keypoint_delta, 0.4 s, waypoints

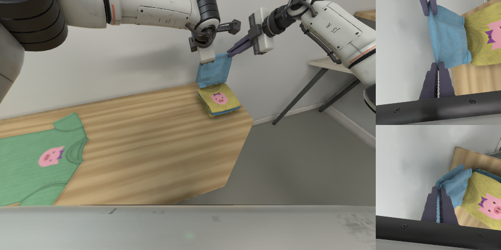R 194 265 592, -44 72 54, 23 67 -71, 6. L 65 266 552, 10 70 70, 23 67 -70, 5. Base. Head 0 54. Camera 1266, 0 81 59, 100 0 0

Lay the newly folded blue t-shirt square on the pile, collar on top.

R540585377500503498498497504 L539584377498498503500504496 B500500500 E500500
